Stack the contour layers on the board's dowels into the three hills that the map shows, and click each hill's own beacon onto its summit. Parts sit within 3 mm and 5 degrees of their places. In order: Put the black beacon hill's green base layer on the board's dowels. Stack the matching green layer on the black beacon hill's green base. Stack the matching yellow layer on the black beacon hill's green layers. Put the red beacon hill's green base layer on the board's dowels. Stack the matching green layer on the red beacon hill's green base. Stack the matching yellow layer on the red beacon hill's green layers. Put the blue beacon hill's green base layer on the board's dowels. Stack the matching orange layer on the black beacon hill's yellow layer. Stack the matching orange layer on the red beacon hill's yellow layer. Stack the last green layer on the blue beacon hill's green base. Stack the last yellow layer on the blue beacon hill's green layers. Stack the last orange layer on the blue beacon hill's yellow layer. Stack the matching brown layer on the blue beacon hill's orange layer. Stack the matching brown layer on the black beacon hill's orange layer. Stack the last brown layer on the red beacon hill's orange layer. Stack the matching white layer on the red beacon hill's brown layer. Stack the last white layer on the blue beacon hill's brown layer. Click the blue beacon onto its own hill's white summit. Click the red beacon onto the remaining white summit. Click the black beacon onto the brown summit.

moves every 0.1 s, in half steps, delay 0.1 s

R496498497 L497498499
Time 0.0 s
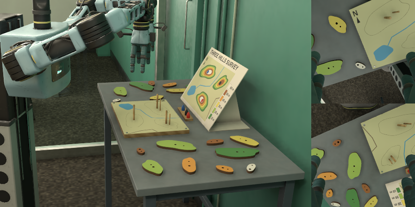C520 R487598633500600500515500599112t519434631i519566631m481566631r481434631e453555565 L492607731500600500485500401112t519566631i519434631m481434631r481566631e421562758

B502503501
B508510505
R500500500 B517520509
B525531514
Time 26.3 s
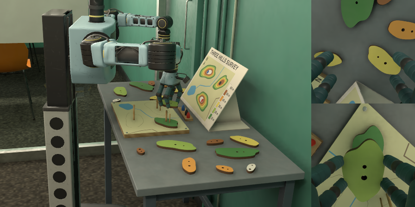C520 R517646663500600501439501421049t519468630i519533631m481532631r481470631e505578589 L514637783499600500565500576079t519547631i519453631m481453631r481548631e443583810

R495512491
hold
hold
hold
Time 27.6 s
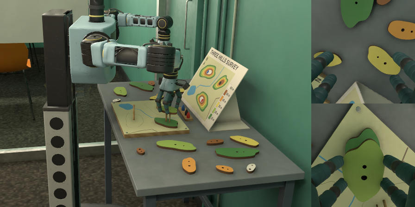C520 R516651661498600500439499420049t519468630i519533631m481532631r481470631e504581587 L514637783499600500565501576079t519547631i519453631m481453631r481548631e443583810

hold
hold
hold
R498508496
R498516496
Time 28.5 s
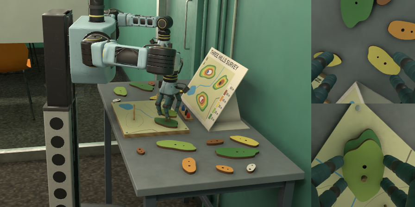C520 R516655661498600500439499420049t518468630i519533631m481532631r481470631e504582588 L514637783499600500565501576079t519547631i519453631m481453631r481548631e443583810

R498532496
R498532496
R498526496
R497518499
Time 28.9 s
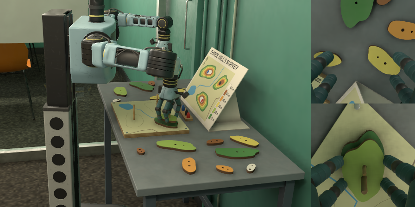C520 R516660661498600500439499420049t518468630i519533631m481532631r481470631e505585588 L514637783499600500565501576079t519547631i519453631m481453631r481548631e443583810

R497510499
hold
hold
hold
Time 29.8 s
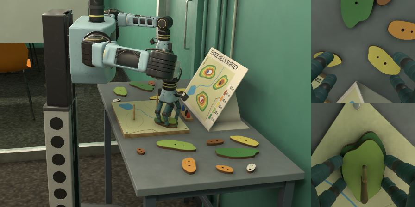C520 R516663661499600500439499420053t519466630i519535631m481534631r481468631e505586589 L514637783499600500565501576079t519547631i519453631m481453631r481548631e443583810

R497480499t500491500i500509500m500509500r500489500
R497456499t500493501i500507500
R499432498i500503500m500505500r500494500
R499416498t500499500
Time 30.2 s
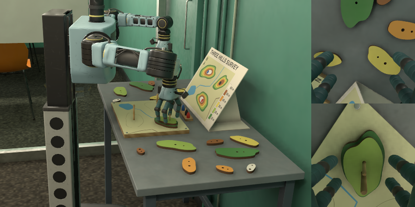C520 R516659661500600500439500420068t519458631i519542631m481542631r481458631e504585588 L514637783499600500565501576079t519547631i519453631m481453631r481548631e443583810

R498412496e494456497
R499428498
R499450498
R497474499
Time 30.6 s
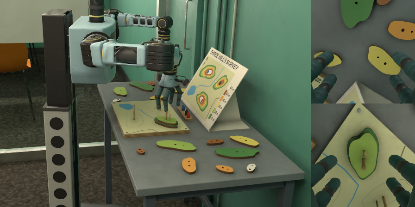C520 R516646661500600500439500421069t519458631i519542631m481542631r481458631e503579587 L514637783499600500565501576079t519547631i519453631m481453631r481548631e443583810

hold
hold
hold
B500500501
B498496508
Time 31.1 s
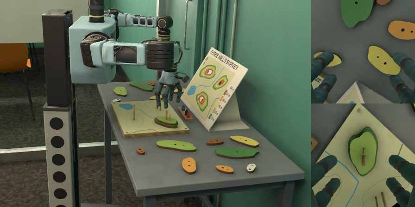C520 R516643661499600500439500420069t519458631i519542631m481542631r481458631e503577587 L514637783499600500565501576079t519547631i519453631m481453631r481548631e443583810

B494488522
B490478538
B486471551
B484465562
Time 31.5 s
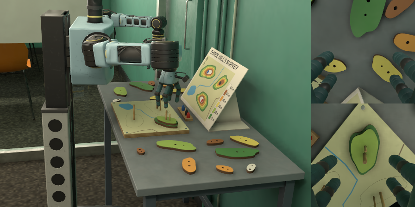C520 R515644663499600500446500416069t519458631i519542631m481542631r481458631e506577586 L503637783499600500559501580079t519547631i519453631m481453631r481548631e433583806

B483460569
B482458573
B482459573
B483461569
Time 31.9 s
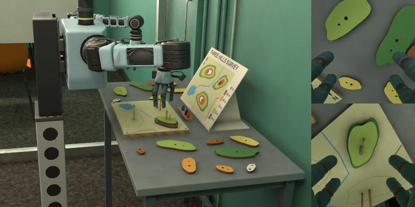C520 R510643663499600500464500407069t519458631i519542631m481542631r481458631e517577587 L475637779500600500542501591079t519547631i519453631m481453631r481548631e403583789

B485465561
B487472550
B491480536
B495489520
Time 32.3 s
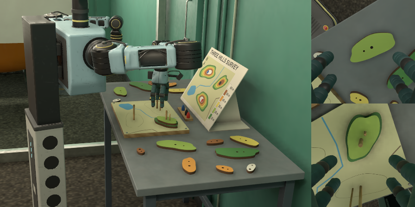C520 R507643663499600500480500402069t519458631i519542631m481542631r481458631e527577590 L453636771500600500526500596079t519547631i519453631m481453631r481548631e378583768

hold
hold
R498498501
hold
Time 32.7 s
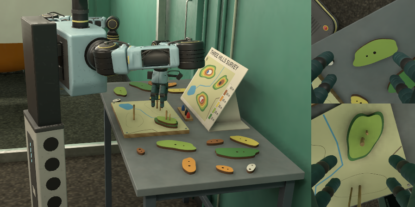C520 R507644664499600500482500402069t519458631i519542631m481542631r481458631e528577591 L450637771500600499524501597079t519547631i519453631m481453631r481548631e374583763

hold
hold
hold
hold
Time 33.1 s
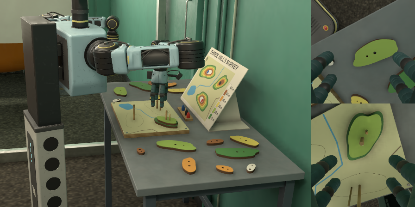C520 R506643663499600500482500402069t519458631i519542631m481542631r481458631e528577591 L450637771500600500524500597079t519547631i519453631m481453631r481548631e374583763

hold
hold
hold
R503500494500506500500t500491500i500510500m500510500r500490500 L506502494500496500500t500494500i500506500m500505500r500494500
R513502486500514500500 L519506492502490499500
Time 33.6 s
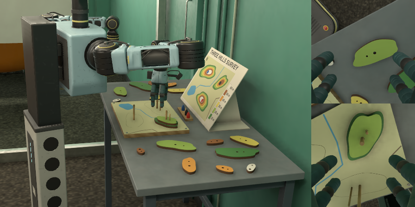C520 R506643663499600500482500402069t519457631i519543631m481543631r481458631e528577591 L450637771500600500524501597078t519547631i519453631m481453631r481548631e374583763

R533508469500538500500i500508500m500508500 L550518482502474499500t500494500m500505500r500494500
R555512450501562497500t500497500 L582530472502458499500t500495500i500505500m500505500r500494500
R576516430499588498500 L618540462502440499500i500505500m500505500
R590518418500604500500 L641548454500430500500t500496500i500506500m500506500r500494500
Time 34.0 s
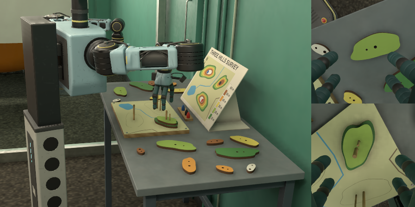C520 R512645659500600500460500408087t519449631i519551631m481552631r481449631e528578586 L458640768500600500509500600064t519539631i519459631m481459631r481540631e380584766

R598520411500614500500e470508407 L652552450501422497500t500488499i500517498m500516498r500483498
R601522409500618500500 L656552448501420497500t500500501i500501500m500501500r500499500
R600520408499620498500 L654552449501418497500e660528498
R602520407497620499500 L650552449501422497500
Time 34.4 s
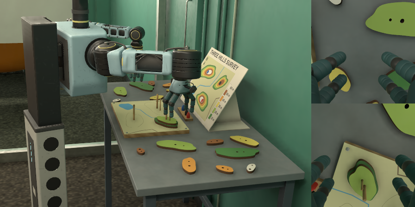C520 R528648645499600501413500450087t519448631i519551631m481552631r481448631e523580571 L483649761499600500467500594050t519534631i519468631m481467631r481532630e404589772

R602520407497620499500 L628550456501432497500t500502500
R603522408497620499500 L601546464501448497500
R601520409499620498500 L563534478503466496500
R601520409499620498500 L533520489
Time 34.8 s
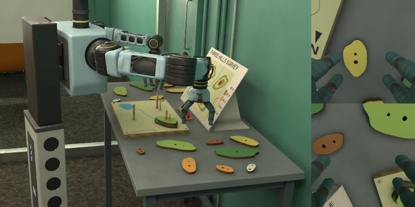C520 R545652630499600500401499516087t519448631i519551631m481552631r481448631e518582560 L503657754498600500435499576058t519538631i519463631m481462631r481537631e427593769

R601518409499620498500 L512508496501492497500
R601518409499620498500e495504491
R601518409499620498500e503502501
R599520413497616499500e508502507
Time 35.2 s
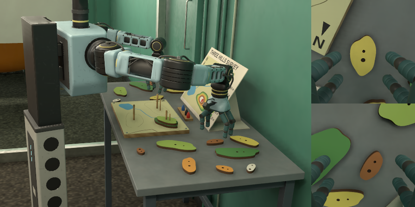C520 R562655615499600501433499575087t519448631i519551631m481552631r481448631e515584556 L506659753499600500431500573059t519538631i519463631m481462631r481537631e431594767

R586520424499602498500e511504512
R571516437499584498500
R546510459499556498500
R524506478498532496500
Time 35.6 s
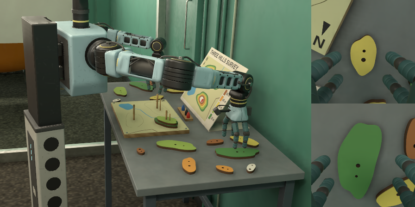C520 R576658603499600501484499599087t519448631i519551631m481552631r481448631e516585557 L506659753500600500431500573059t519538631i519463631m481462631r481537631e431594767

hold
R502500499499504498500
hold
hold
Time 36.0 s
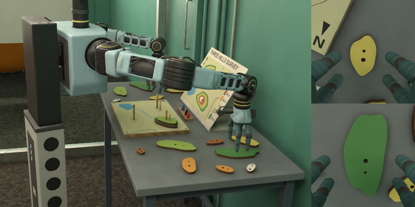C520 R578659601500600500493500600087t519448631i519551631m481552631r481448631e517585558 L506659753500600500431500573059t519538631i519463631m481462631r481537631e431594767

hold
R497498499
hold
R496498500 L496500502
R496496502
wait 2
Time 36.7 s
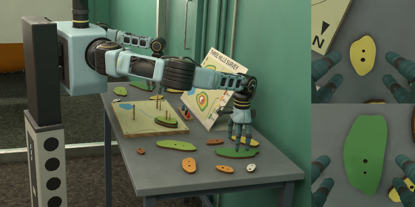C520 R578659601500600500493500600087t519448631i519551631m481552631r481448631e517585558 L506659754500600500431500573059t519538631i519463631m481462631r481537631e431594767

hold
L496514497500502500500t500499500i500502500m500502500r500498500
L496532497500504500500i500501500m500501500r500499500
L494548497
L495554498501504497500
